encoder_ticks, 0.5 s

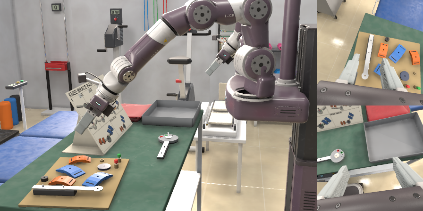R joints 79 7 25 129 77 40 31, 251 -441 293, 64 -1 -77, 0 -100 0, 94. L joints 20 5 77 50 35 13 136, 572 346 248, 61 9 -79, 14 -99 0, 46. Torso joints 829. Base. Camera 89 1379 614, 22 -94 -26, -98 -22 -2
2951,2123,2332,3511,2926,2506,2396,94,2278,2105,2918,2622,2444,2196,3598,46,829,0,0,2048

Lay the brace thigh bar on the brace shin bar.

2952,2111,2368,3489,2927,2506,2393,94,2279,2107,2931,2610,2454,2195,3587,46,772,0,0,2048
